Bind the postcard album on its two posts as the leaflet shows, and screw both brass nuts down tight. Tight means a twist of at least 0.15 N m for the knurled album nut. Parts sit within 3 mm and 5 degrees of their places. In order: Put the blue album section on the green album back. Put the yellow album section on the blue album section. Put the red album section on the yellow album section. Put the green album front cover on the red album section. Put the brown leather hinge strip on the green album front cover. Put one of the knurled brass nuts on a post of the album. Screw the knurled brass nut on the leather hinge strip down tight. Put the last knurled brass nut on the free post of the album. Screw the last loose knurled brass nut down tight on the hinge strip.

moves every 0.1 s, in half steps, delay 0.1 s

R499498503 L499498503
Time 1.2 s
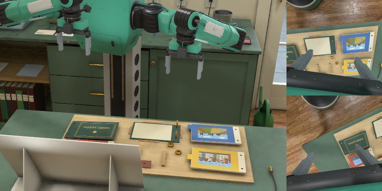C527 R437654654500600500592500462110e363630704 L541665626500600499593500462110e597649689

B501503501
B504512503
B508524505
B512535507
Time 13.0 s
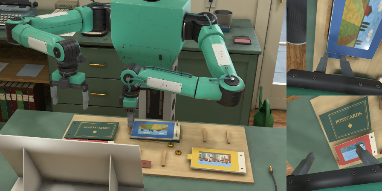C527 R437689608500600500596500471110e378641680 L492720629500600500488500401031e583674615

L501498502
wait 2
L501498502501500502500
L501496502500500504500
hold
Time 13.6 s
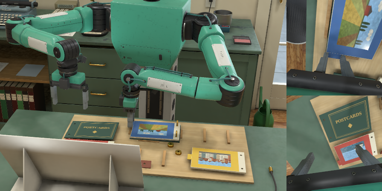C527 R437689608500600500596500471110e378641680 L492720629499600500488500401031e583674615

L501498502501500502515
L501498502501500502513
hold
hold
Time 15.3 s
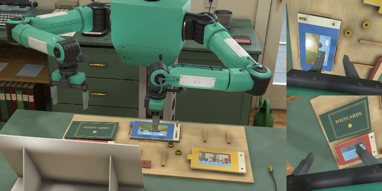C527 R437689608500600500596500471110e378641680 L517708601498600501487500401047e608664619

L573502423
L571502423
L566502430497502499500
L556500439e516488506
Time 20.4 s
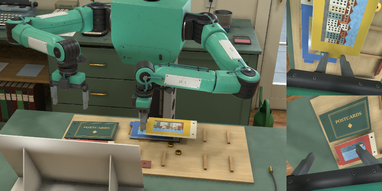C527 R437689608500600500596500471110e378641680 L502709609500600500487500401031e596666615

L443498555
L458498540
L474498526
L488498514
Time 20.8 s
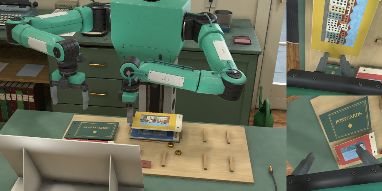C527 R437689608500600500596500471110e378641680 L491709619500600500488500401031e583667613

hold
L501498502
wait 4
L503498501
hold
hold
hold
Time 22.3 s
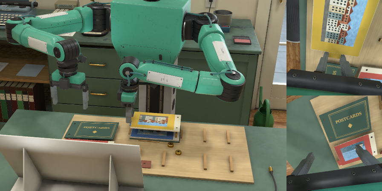C527 R437689608500600500596500471110e378641680 L490710620499600500488500401031e582668613

L501506502
L503508501
L503510501
L501512502
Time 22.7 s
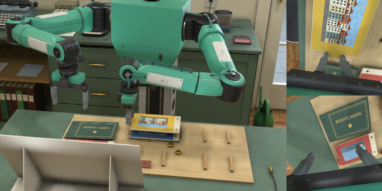C527 R437689608500600500596500471110e378641680 L490712620499600500489500401031e582669614

L501514502
L501512502
L502510499
L500508500
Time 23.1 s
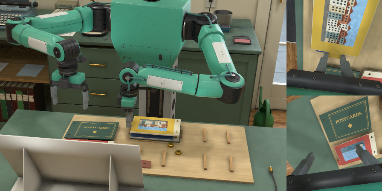C527 R437689608500600500596500471110e378641680 L490715620499600500489500401031e583671614

L502506504
L502506506
L502506506
L503504503500498500500
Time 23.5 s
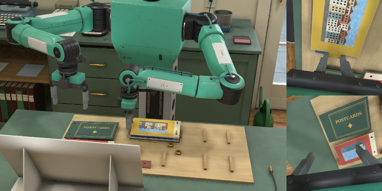C527 R437689608500600500596500471110e378641680 L490717620499600500489500401031e583672614

L502504499
hold
L501502502
hold
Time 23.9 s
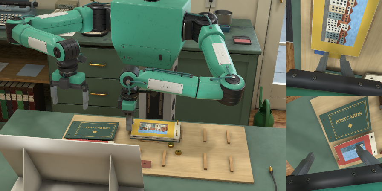C527 R437689608500600500596500471110e378641680 L490719620499600500489500401031e583673615

L501498502
hold
hold
R497506493500512500495 L501498502500500500515
R493514479500528500484 L501496502500500500513
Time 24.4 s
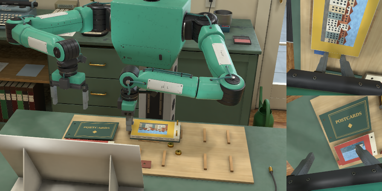C527 R437689608500600500596500471110e378641680 L490719620499600500489500401031e583673615

R489522464500546500500 L501482502
R485530450500562500485e524508474 L503462503e495494498
R481538441500574500500 L518440507e510468493
R478540435500580500486 L539428514
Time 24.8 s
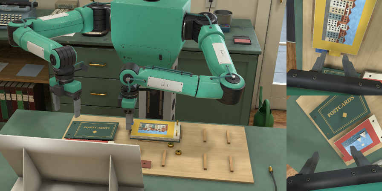C527 R435694600500600500581500441079e381643677 L490715620499600500489500401044e583672614

R480542433500584500500 L568436525
R480540434498582501489 L591454535
R483538440498574501500 L601462537e595458518
R484532448498566501496 L602462539e595448524
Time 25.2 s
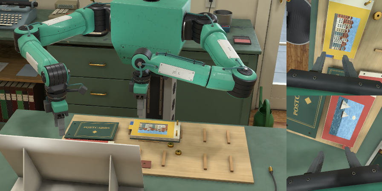C527 R430704585501600501531501405054e389647669 L504702625499600499489499401044e595664615

R486522463498550501500 L603462541501500497500e601464532
R490514478498532501500 L603464541e596474541
R496506491498514501500 L594468536
L582472532
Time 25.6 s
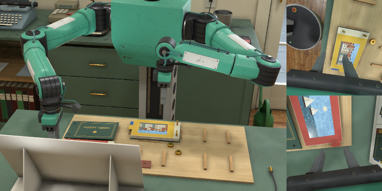C527 R427710576501600501493501400050e396650664 L526694633499600499489499401044e617655622

R498498501 L560478524
R498498501500500500500 L538486516
L517492510
hold
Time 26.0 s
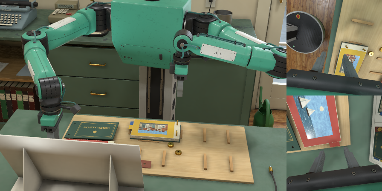C527 R427710575501600501491501400050e396650664 L540690638500600499489499401044e631652630

hold
hold
hold
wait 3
R499506503
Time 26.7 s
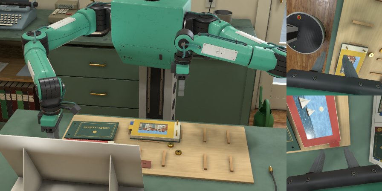C527 R427710575501600501491501400050e396650664 L541689639500600500489500401044e632652631

R501514502
R503524501
R503532501
R501532502
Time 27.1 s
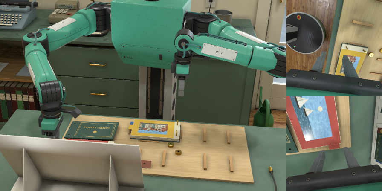C527 R427714575501600501491501400050e397651663 L541689639500600500489500401044e632652631

R499526503
R499518503
R499512503
hold
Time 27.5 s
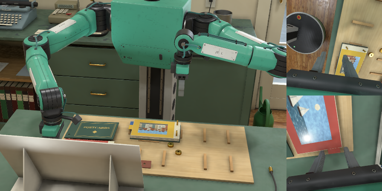C527 R427720575501600501491501400050e398655663 L541689639500600500489500401044e632652631

R499500503
R499498503498500501460
R499498503498500501460
R499498503500502500460
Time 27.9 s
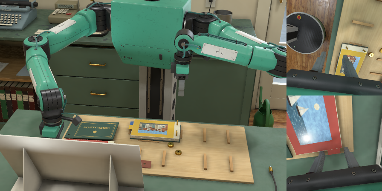C527 R427720575501600500491500400039e397655663 L541689639500600500489500401044e632652631

R499498503500502500469
hold
hold
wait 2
R500482504
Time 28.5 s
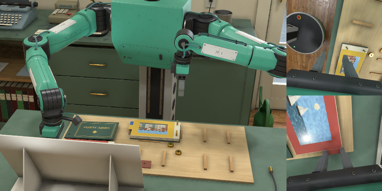C527 R427720575500600500491500400031e397655663 L541689639500600500489500401044e632652631

R502466506
R519450514 L499498503
R538444523
R562460537 L499498503
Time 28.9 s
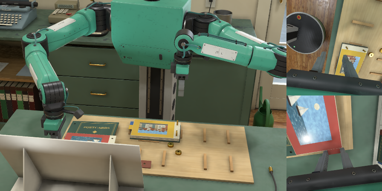C527 R430713577500600500490500400031e396652664 L541689638500600500489500401044e632652631

R579486546
R585496550
R587498550
R588500551501502497500
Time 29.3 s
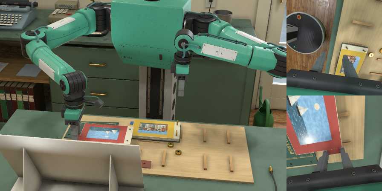C527 R447709586500600500490500400031e395650665 L541689638500600500489500401044e631652631

R588500551
R587498550
R587498550
R586500552502502499500
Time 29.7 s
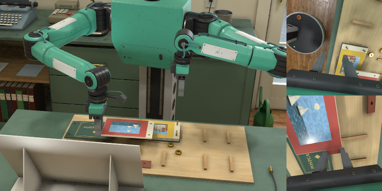C527 R466710597500600500489500401031e398650663 L541689639500600500489500401044e631652631

R586500552
R577498547
R568498540
R550498531499500498500
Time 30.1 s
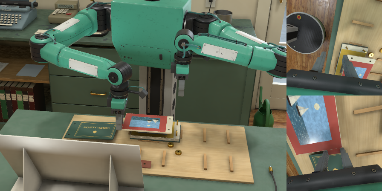C527 R484710607500600501489501401031e405651659 L541689638500600500489500401044e631652631

R533498521
R514498512
R502498506
hold
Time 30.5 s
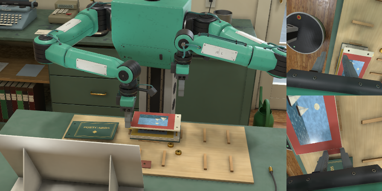C527 R491710611500600500488500401031e409651657 L541689638500600500489500401044e631652630

hold
R499500503
R500504504
R500504504
R498502505
R497504503
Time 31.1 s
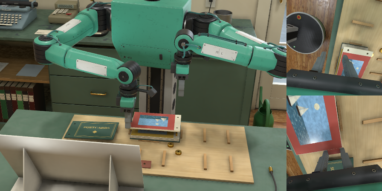C527 R491711611500600500488500401031e409652657 L541689638500600500489500401044e631652631

R499506503
R499508503
R499510503
R499512503
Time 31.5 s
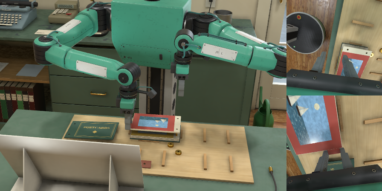C527 R491713611500600500489501401031e409653657 L541689638500600500489500401044e631652631

R499512503
R500510500
R500506500
R499504503
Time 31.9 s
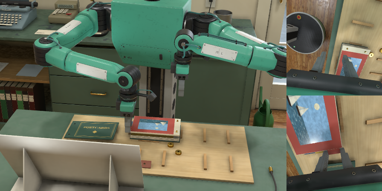C527 R491716611500600500488500401031e409654657 L541689638500600500489500401044e631652631

R498504505
R498504505
R500502504
R502502504
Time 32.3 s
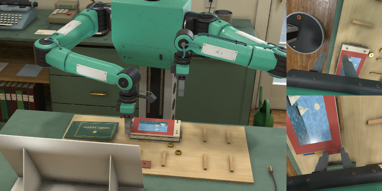C527 R490717611500600500488500401031e409655657 L541689638500600500489500401044e631652631

R501502502
hold
R498500501
hold
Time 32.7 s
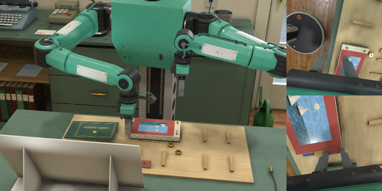C527 R491718611500600500488500401031e409656657 L541689638500600500489500401044e631652631

hold
R499498503500500500515 L479502502500490500500
R499494503500500500513 L455508502497478499500
R496482502 L426516500495464498500
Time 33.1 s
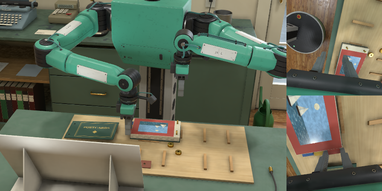C527 R491718611500600500489500401040e409656657 L540690639500600500492500400044e630652629

R494466501500496500495 L405520497491452500503
R479454496499478498500 L391524499490444502500
R461450491499456498494 L384524500491440504500e377502453
R443466485499436498500 L380526500491438504500e376478460
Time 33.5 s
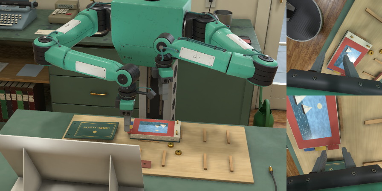C527 R489712611501600500496500400040e408652657 L520694638501600495526495404047e608655618

R433492481498422496494 L382524499491438504500e373486472
R427502477498416496500 L382524499489438505500e376506482
R425504478498414496494 L382526499490438507503e377516492
R428502479497414497500 L381528497491438508500e383520501
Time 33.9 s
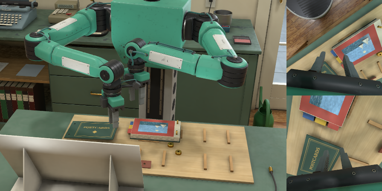C527 R475708606503600500549499413028e399650662 L494700637503599489568490427047e579653611

R430504480497416497496 L385526497489440509500e388522509
R435502480495422498500 L393522499489444509500e393516516
R443502483495432498500 L403522498491450510500
R460500489497450499500 L428516499492462508500
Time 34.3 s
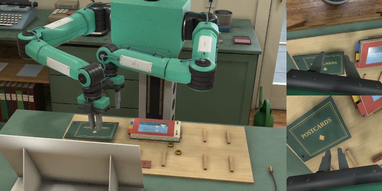C527 R459709601506600500591494459018e391651668 L469706636504598483593491466050e553657613

R475500493498468501500 L454510498494476507500
R490500498498484501500 L480502498498488505500
R500498500500494500497 L497498499499496503500
L503498501
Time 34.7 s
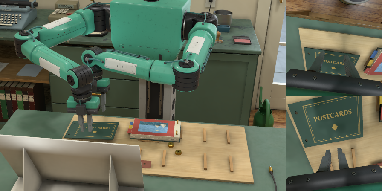C527 R452710599507600500599493486018e388652670 L457709636504598481599494486050e542659616

hold
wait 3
R503498501
R504498500 L504498500
hold
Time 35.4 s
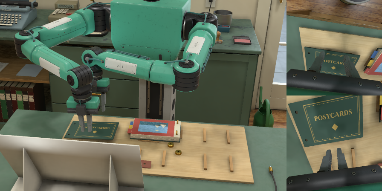C527 R452710599507600500599493486015e388652670 L457709636503598480599494486050e542659616

hold
L503498501
hold
R503500503
R503506503 L501506502
R501516502 L501516502
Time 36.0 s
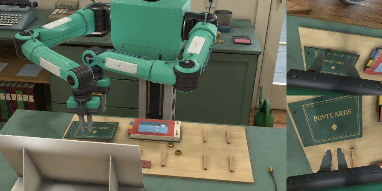C527 R453710599507600500599493486015e388652670 L457709636503598480599494486050e543659615

R501528502 L501528502
R503536501 L501536502
R503534501499500503500 L501536502
R502530504 L503528501
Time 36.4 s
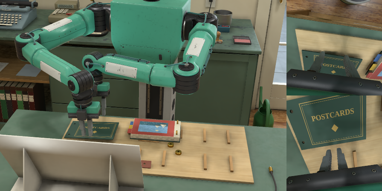C527 R453716599507600500599493486015e389655670 L457715636503598480599494486050e543663616

R503522503 L503522501
R501514502 L503516501
R502506506 L501506497
R503500512 L500500491
